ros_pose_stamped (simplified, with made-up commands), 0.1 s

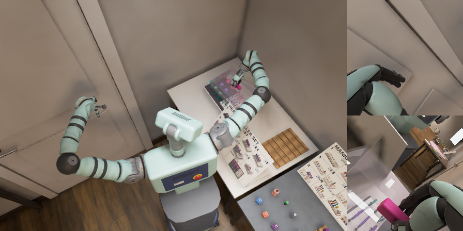R 417 -507 230, -1 1 -100, -28 96 1, 13, tips 12 26 105, 18 51 105, 4 52 105. L 441 329 414, 0 0 -100, -100 0 0, 81, tips 13 10 103, 18 -89 104, 3 -90 105. Base. Camera -431 72 1617, 49 -9 -87, -32 -95 -8
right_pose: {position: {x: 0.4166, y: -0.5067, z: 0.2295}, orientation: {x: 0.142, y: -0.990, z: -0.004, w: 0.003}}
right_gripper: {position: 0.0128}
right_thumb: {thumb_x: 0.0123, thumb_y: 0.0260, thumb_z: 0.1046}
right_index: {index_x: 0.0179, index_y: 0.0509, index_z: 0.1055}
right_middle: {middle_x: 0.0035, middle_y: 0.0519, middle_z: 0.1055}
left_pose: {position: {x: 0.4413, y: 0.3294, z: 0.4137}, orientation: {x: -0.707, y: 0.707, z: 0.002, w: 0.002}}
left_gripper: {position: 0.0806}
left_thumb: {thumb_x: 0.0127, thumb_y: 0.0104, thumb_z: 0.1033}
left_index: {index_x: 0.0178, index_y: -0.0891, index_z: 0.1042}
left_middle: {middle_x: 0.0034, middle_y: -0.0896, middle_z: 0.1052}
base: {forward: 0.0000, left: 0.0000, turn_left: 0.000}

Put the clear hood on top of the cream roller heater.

right_pose: {position: {x: 0.4434, y: -0.4944, z: 0.2300}, orientation: {x: 0.106, y: -0.994, z: -0.002, w: 0.000}}
right_gripper: {position: 0.0000}
right_thumb: {thumb_x: 0.0149, thumb_y: 0.0442, thumb_z: 0.0974}
right_index: {index_x: 0.0165, index_y: 0.0379, index_z: 0.1006}
right_middle: {middle_x: 0.0032, middle_y: 0.0454, middle_z: 0.1023}
left_pose: {position: {x: 0.4411, y: 0.3296, z: 0.4136}, orientation: {x: -0.707, y: 0.707, z: 0.001, w: 0.001}}
